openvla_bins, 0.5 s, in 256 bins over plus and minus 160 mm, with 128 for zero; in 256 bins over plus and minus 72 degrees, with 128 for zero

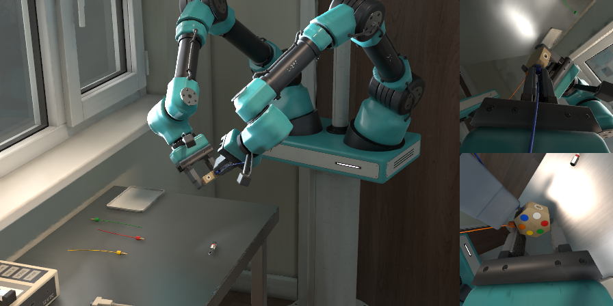R -57 64 1946, 55 83 -7, -80 49 -35, 45. L -20 31 1906, -62 48 63, -77 -55 -33, 8. Camera 1611, -2 -94 -34

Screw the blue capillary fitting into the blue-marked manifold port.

128 128 128 128 128 128 94 127 127 128 137 120 119 62
